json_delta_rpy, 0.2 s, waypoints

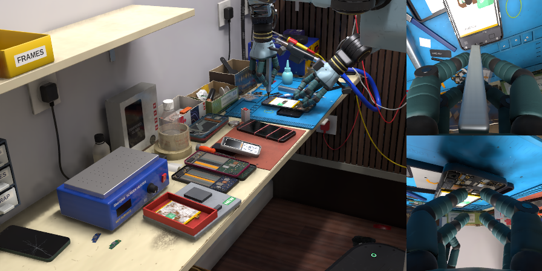R 377 -26 44, 54 47 -70, -65 76 0, 14, tips 18 -15 131, 19 15 131, -19 15 131, -19 -14 131. L 521 -17 77, 0 -3 -100, 8 100 -3, 7, tips 18 13 131, 19 -10 131, -19 -5 130, -19 6 130. Base. Camera -528 1255 645, 66 -62 -42, -70 -71 -5

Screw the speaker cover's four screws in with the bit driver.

{"right": {"position": {"x": 0.8, "y": -1.0, "z": -6.4}, "rotation": {"roll": -0.3, "pitch": 0.2, "yaw": -0.2}, "grip": 0.16, "thumb": {"thumb_x": 0.8, "thumb_y": -1.0, "thumb_z": 0.7}, "index": {"index_x": 0.0, "index_y": 3.1, "index_z": 1.4}, "middle": {"middle_x": 0.0, "middle_y": 0.4, "middle_z": 0.1}, "ring": {"ring_x": 0.0, "ring_y": -0.4, "ring_z": 0.1}}, "left": {"position": {"x": 0.9, "y": 0.8, "z": 2.7}, "rotation": {"roll": 0.0, "pitch": -0.1, "yaw": -0.2}, "grip": 0.00, "thumb": {"thumb_x": 0.1, "thumb_y": -15.2, "thumb_z": -6.3}, "index": {"index_x": 1.0, "index_y": 25.7, "index_z": -14.8}, "middle": {"middle_x": 0.0, "middle_y": 19.8, "middle_z": -11.7}, "ring": {"ring_x": 0.0, "ring_y": -21.0, "ring_z": -12.1}}, "base": {"forward": -0.1, "left": -0.1, "turn_left": 0.0}}
